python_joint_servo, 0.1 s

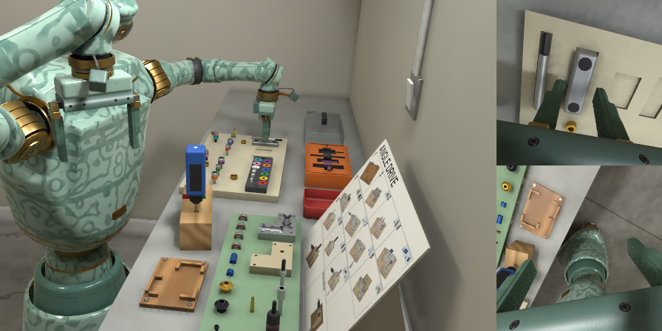R joints 154 64 -100 112 -117 151 -156, 378 -316 312, 1 0 -100, -53 -84 0, 110. L joints 137 103 -118 113 127 -121 69, 359 524 56, 0 0 -100, 28 -96 0, 35. Torso joints 226. Base. Camera 904 -939 631, -35 85 -40, 92 40 4
right.servo_j([2.692, 1.117, -1.742, 1.958, -2.044, 2.638, -2.730])
right.gripper.move(0.110)
left.servo_j([2.391, 1.796, -2.053, 1.971, 2.209, -2.109, 1.206])
left.gripper.move(0.035)
torso.move(0.226)
base.move(0.000, 0.000, 0.000)

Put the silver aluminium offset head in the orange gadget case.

left.servo_j([2.382, 1.806, -2.093, 1.968, 2.150, -2.032, 1.155])
